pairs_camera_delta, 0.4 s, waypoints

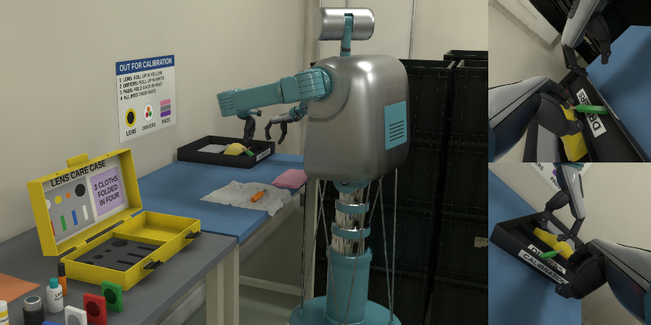R 132 -102 2482, -22 91 36, -85 -36 39, 39, tips 15 19 125, 21 74 126, 4 74 126. L 17 -104 2448, -8 95 32, -30 28 -91, 37, tips 15 -21 124, 21 -73 125, 4 -73 125. Base. Camera 1462, 1 -97 -26

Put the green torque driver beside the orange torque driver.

R: grip=+1 thumb thumb_x=+0 thumb_y=+1 thumb_z=+0 index index_x=+0 index_y=+0 index_z=+0 middle middle_x=+0 middle_y=+0 middle_z=+0 | L: position x=+9 y=+13 z=+31 rotation rx=+1.9 ry=+26.5 rz=+10.0 grip=+1 thumb thumb_x=+0 thumb_y=+0 thumb_z=+0 index index_x=+0 index_y=+0 index_z=+0 middle middle_x=+0 middle_y=+0 middle_z=+0 | base forward=+0 left=+0 turn_left=+0.0
